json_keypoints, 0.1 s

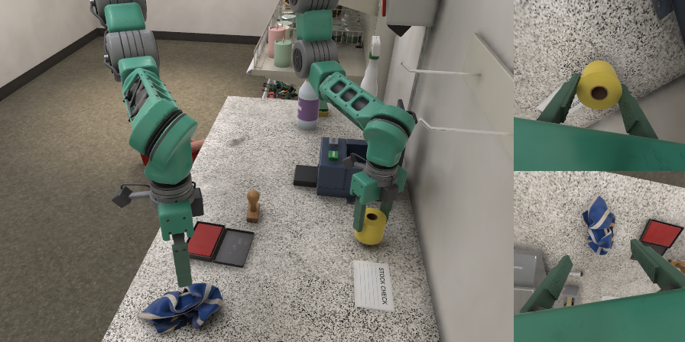R 536 -148 163, 0 0 -100, -100 -5 0, 104. L 410 275 56, 0 1 -100, -26 96 0, 62. Base. Camera 1077 -120 705, -81 16 -57, 19 98 0
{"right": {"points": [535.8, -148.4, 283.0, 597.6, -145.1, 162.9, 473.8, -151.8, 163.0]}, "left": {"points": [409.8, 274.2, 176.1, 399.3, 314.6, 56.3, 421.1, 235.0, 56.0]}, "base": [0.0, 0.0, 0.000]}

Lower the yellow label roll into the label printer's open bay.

{"right": {"points": [535.5, -148.5, 282.7, 597.3, -145.3, 162.7, 473.5, -152.0, 162.8]}, "left": {"points": [370.1, 247.4, 194.1, 358.9, 282.7, 74.2, 379.7, 211.6, 74.1]}}
